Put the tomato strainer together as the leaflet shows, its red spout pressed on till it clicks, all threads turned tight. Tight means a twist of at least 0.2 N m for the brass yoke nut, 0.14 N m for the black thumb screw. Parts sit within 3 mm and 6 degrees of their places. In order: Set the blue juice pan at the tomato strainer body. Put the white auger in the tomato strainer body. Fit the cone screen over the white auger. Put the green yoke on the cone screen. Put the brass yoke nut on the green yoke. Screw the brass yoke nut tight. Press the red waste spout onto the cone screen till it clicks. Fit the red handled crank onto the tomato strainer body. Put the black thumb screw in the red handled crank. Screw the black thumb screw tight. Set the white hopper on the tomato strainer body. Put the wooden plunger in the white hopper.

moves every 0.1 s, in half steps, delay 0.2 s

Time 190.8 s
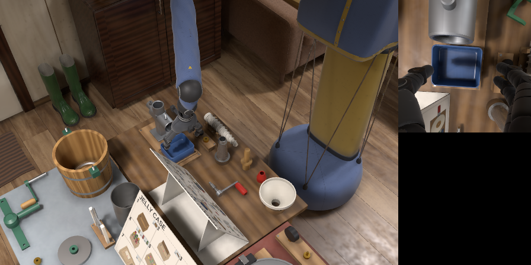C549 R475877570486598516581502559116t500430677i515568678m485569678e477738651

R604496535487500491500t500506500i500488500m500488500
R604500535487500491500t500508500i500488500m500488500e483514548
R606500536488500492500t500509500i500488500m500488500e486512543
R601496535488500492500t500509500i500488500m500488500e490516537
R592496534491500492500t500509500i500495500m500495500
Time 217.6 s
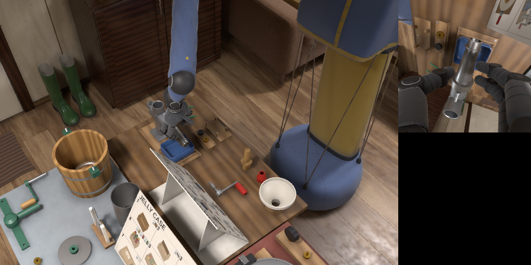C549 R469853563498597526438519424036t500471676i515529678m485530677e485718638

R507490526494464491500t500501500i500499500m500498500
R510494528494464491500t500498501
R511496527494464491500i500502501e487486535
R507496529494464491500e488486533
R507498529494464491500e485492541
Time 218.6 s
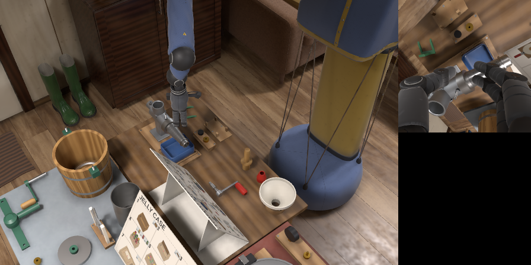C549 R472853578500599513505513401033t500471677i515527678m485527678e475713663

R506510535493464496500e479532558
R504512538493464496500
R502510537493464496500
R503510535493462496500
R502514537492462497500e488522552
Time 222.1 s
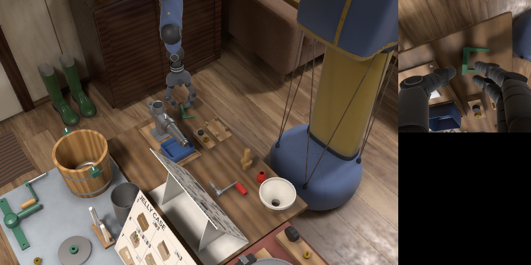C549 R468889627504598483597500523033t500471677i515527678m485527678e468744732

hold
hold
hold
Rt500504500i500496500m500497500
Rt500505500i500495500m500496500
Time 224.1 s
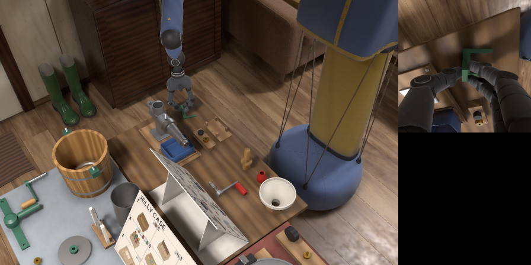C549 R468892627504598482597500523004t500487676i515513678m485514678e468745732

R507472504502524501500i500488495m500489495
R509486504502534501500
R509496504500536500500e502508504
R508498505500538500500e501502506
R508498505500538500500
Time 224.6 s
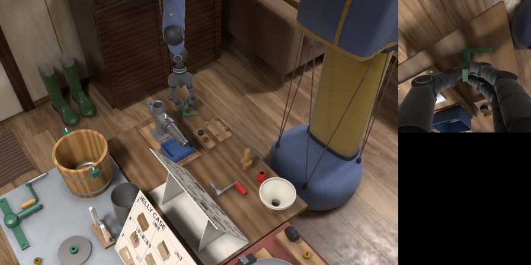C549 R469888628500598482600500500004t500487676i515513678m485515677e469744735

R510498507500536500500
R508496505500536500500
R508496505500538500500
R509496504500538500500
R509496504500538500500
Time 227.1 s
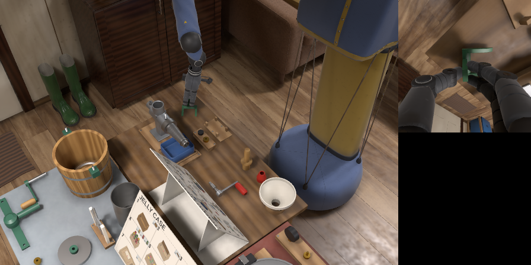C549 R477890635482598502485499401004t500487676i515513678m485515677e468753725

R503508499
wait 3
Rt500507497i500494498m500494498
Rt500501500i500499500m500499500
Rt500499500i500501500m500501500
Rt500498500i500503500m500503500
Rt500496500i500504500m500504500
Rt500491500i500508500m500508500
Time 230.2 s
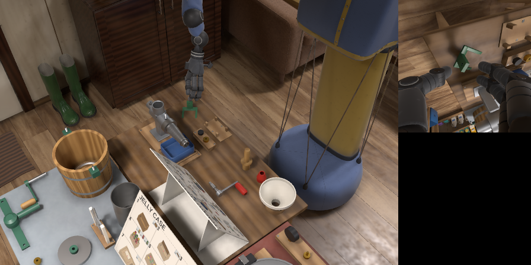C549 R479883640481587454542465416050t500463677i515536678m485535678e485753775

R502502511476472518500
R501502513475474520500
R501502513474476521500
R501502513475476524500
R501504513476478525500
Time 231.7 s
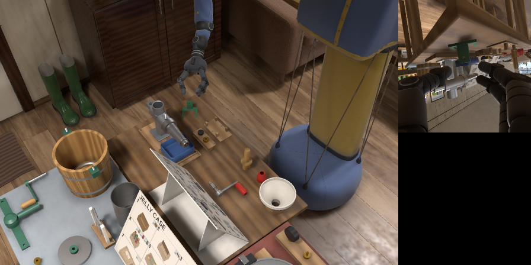C549 R479885648483529406596485478050t500463677i515536678m485535678e494766786

R503504507483496522500
R504502505487498516500
R503500502
hold
hold
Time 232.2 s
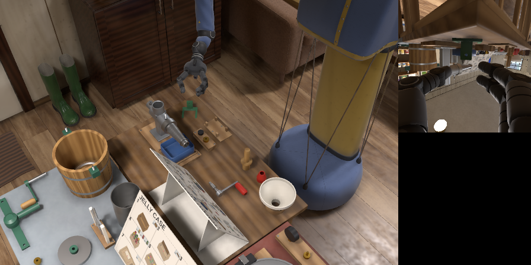C549 R479886649484514402599499484050t500463677i515536678m485535678e494775783

hold
R498508482499496502500
R495520463499492502500
R495528453500492500500
R495530456500494500500
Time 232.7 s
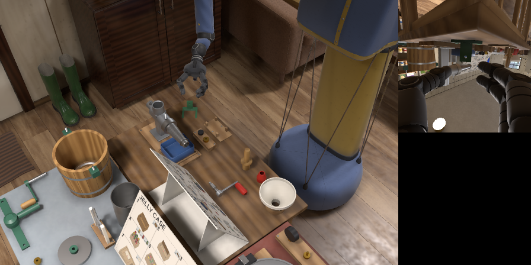C549 R478889645487513402599500487050t500463677i515536678m485535678e492778779

R499524466
R500516478502500501500
R503506488
hold
hold
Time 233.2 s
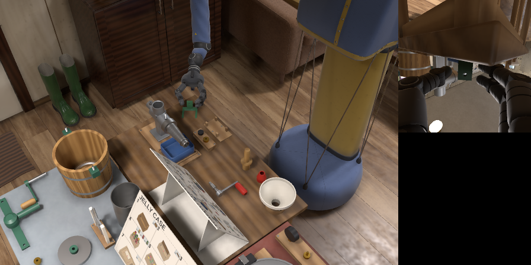C549 R477895637490513401599500490050t500463677i515536678m485535678e490784772

hold
Rt500506500i500495500m500495500
hold
Rt500506500m500495500
Rt500506500i500495500m500495500
Rt500506500m500495500
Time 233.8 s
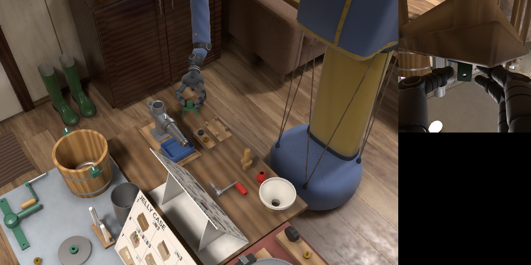C549 R477895637490513401599500490039t500469677i515531678m485531678e490784772

Rt500506500i500496500m500495500
Rt500506500i500496500m500495500
Rt500506500i500496500m500495500
Rt500501499i500496500m500501500
Rt500502499i500501500m500499500
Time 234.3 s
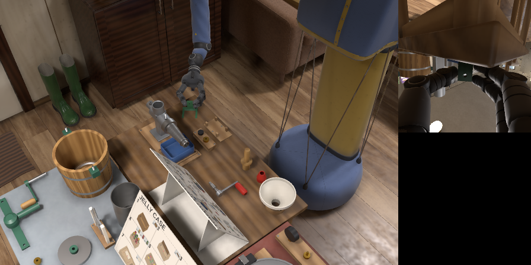C549 R477895637490513401599500490026t500477677i515525678m485525678e490784772

Rt500508497i500496499m500494498
Rt500514496i500492498m500489497
Rt500517494i500488496m500486496
Ri500488496
R503484499t500515494i500487496
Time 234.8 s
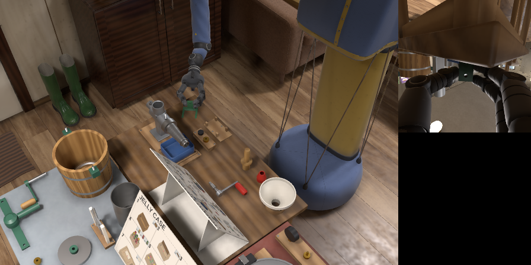C549 R477895637490513401599500490023t500480676i515525678m485525678e490784772

R501462498501500498500e496474509
R499450490504502491500i500488496
R496452476510504478500
R495462468514504468500
R494464465515506467500
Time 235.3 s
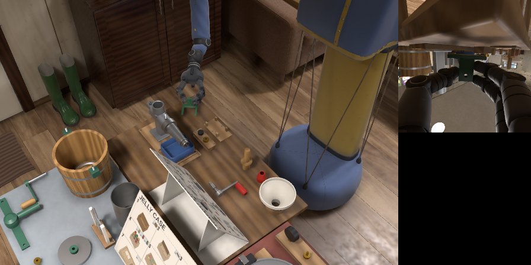C549 R477887635489518402599492488023t500480676i515525678m485525678e490776775

R495466468515506467500
R495466468516508465500
R495466471516508465500
R495466471515510467500
R495466471516510468500e492468497
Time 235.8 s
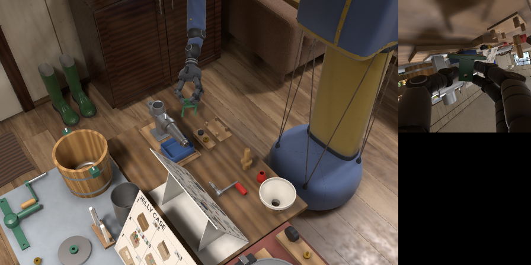C549 R475879626491534406590463478023t500480676i515525678m485525678e490767779

R495464468516512468500
R495464468516512468500
R495468471516514468500
R494464470517514470500
R494464470517516470500
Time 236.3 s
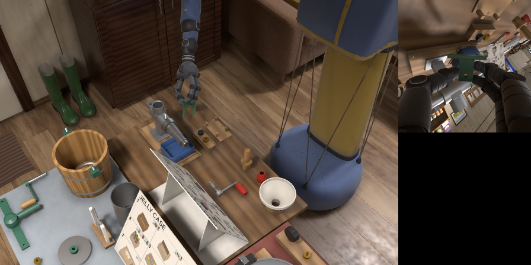C549 R473871618492549413572442461023t500480676i515525678m485525678e488760778

R493464467517518470500
R495466468517518470500
R493466467517518470500
R493466467518518473500e476478460
R491464466518520473500e474478452
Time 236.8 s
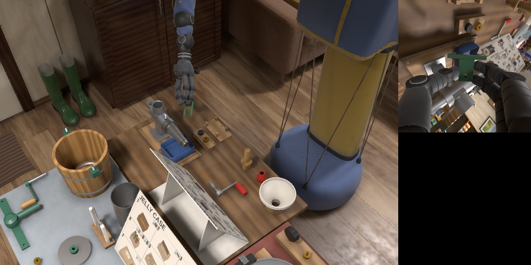C549 R471863610495563423546433442023t500480676i515525678m485525678e483755772

R491466466518522473500e474478452
R491466466519522474500
R491466466518522476500
R490466465518524476500
R490470467520524477500
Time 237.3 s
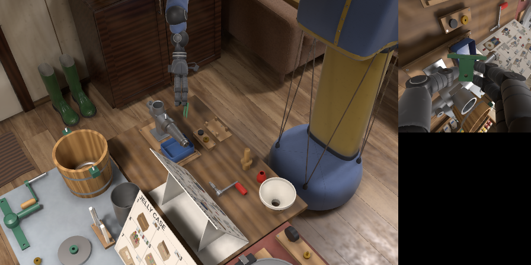C549 R468855601497576435515436425023t500480676i515525678m485525678e477749759

R490470467520524477500
R488470468519526479500
R488470468518528480500e478474428
R489474469519528482500
R488476471519526482500
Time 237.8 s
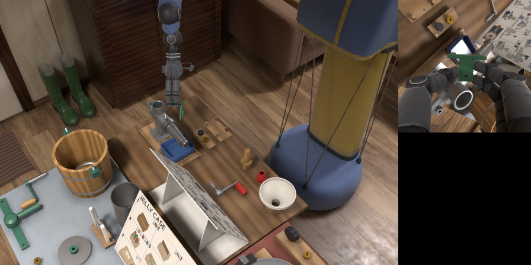C549 R464848592500586448483449416023t500480676i515525678m485525678e470743741

R487474472519528482500
R486478477520528484500
R488482478522528485500
R488482478522530485500t500514495m500486495
R489484481520530487500
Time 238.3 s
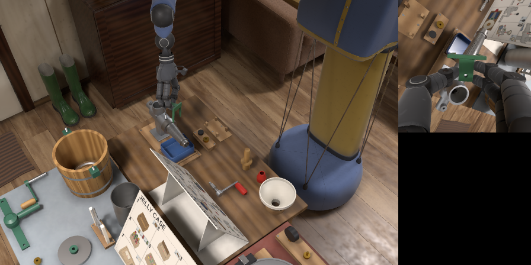C549 R460843586504593464454470417023t500480676i515525678m485525678e467738723

R489488483519530489500
R491490485521530490500e497484428
R493490486520530491500
R495490485520528492500
R498494489519524493500
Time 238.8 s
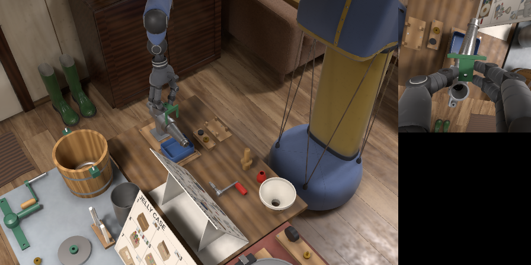C549 R456840582506598480429490430023t500479677i515524678m485524678e466734705

R498494492512518496500e503486452
R501494496508512498500
hold
hold
R502498501
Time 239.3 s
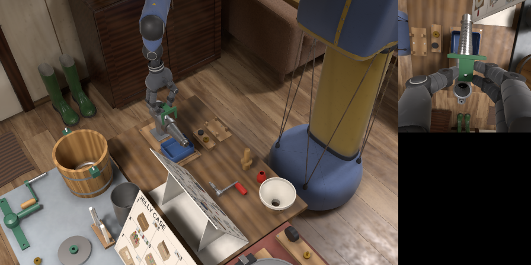C549 R455840580508599489419500441023t500479677i515524678m485524678e466731695

hold
hold
R507506500
R509516501
R507524500498500499500e501512496
R504524501e501514496
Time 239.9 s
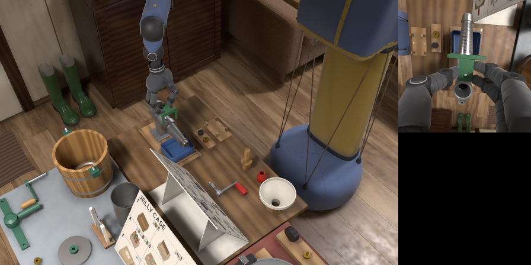C549 R456842580508599489419500441023t500479677i515524678m485524678e466732694

R503524499
R502524501500500500500
R503518502
R501508503
R501506503
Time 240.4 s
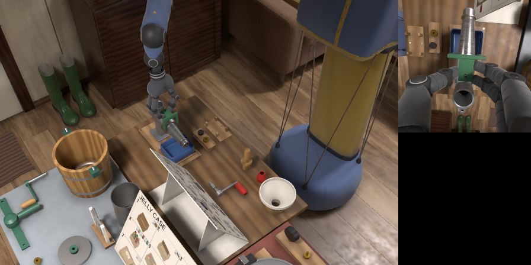C549 R456849581509599489419501441023t500479677i515524678m485524678e466735694

R502508501
R503510499
R503512499
R503512499
R504512501
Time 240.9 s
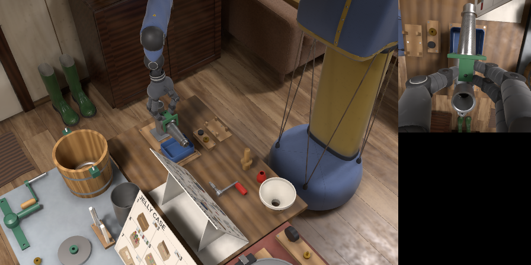C549 R456853581509599489419501441023t500479677i515524678m485524678e466737694

R504514501
R506514502
hold
hold
hold
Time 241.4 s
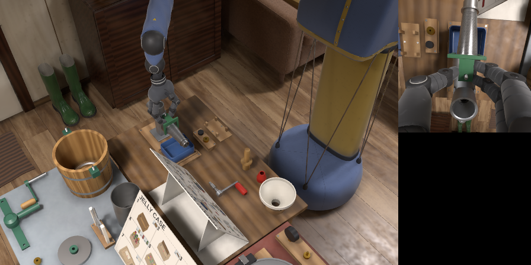C549 R456856581509599489419501441023t500479677i515524678m485524678e466740693

Rt500511496i500490497m500490497
Rt500504499i500497499m500496499
Rt500499500i500501500m500501500
Rt500498500i500502500m500502500
Rt500497500i500503500m500503500
Rt500496500i500504500m500503500
R503498499t500489500i500508500m500508500
Ri500505500m500505500
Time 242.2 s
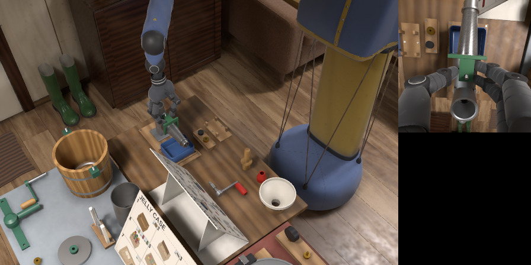C549 R456857581509599489419501441030t500476677i515529678m485528678e466740694

Ri500502500m500502500
hold
R502492501
R501472503
R499450504e498472506
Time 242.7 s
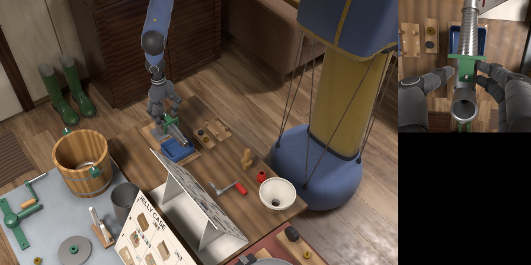C549 R456856581509599489419501441044t500466677i515533678m485532678e466740694

R498444506
R498452503
R501474503
hold
hold
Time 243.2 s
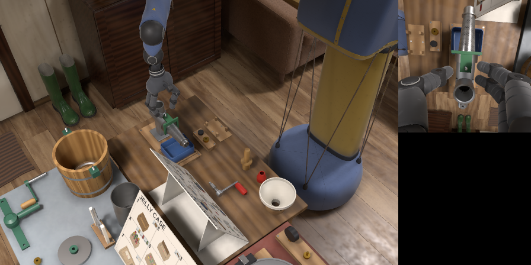C549 R455845582509599489419500441044t500466677i515533678m485532678e466733696

hold
R508496498499488502500t500503500i500497500m500497500
R513494494498476503500t500506498i500496499m500495499
R516494494499470504500t500502500i500497500m500498500
R517496492499466504500t500507498i500495499m500494499
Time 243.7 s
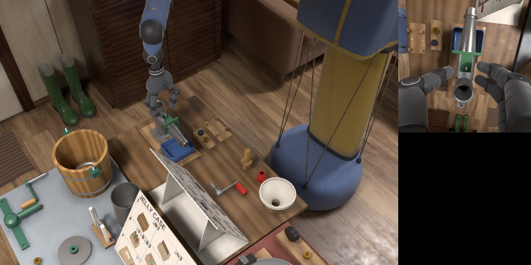C549 R456845582509599489425499434039t500469676i515531678m485530678e466733695

R519496493498462506500t500499501i500500501m500501501
R519498496497462505500m500501500e502488489
R521498497498464503500e501490491
R524498496498462503500e502496487
R524500496498462506500e502496487
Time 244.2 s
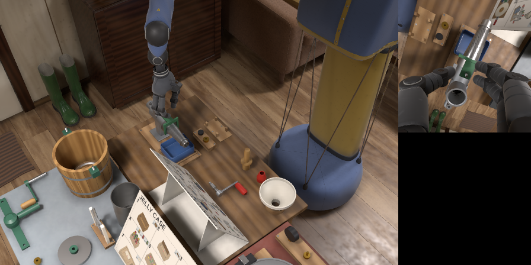C549 R460845580508599490451495413037t500470677i515529678m485529678e467730693

R524504496498462506500e502498487
R525502498498464503500e501498491
R524502499498464503500e502494489
R524506499499462504500
R526506500499462504500
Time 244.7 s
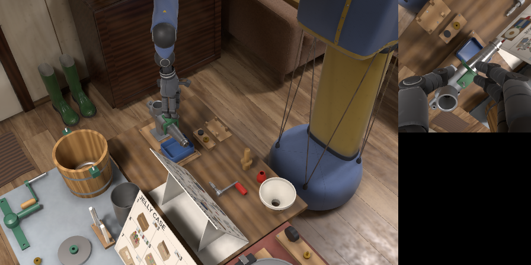C549 R466847580507599491485492401038t500469677i515530678m485529678e467727691

R526506500498464503500
R526508500498464503500
R526508500499462504500
R526508500499462504500
R526508500498462503500e501498491
